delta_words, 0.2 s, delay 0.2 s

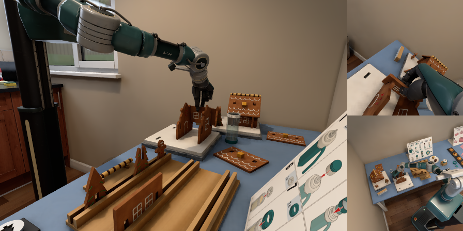R 109 173 796, 1 100 0, 41 0 91, 3, tips 15 38 125, 23 57 125, 5 55 125, -10 43 56, -22 42 51. Base. Camera 308, 0 25 97, 100 -2 0

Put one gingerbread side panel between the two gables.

R right 1 down 8 away 1 ccw 1 close 3t501519493i499490496m500489494r500500500l500500500
